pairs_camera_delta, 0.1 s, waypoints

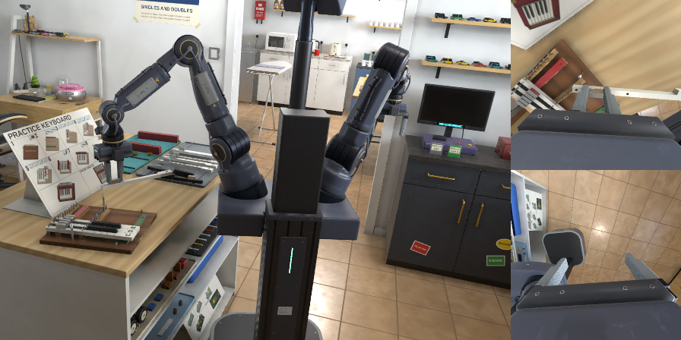R 526 -153 1745, -8 93 35, 100 5 8, 110. L -467 28 1446, -7 93 35, 76 -18 63, 27. Base. Camera 1544, 8 -93 -35

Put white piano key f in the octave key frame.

R: position x=+0 y=+0 z=+0 | L: position x=-31 y=+15 z=-44 rotation rx=-1.2 ry=+14.8 rz=+6.1 grip=-27 | base forward=-1 left=+0 turn_left=+0.0
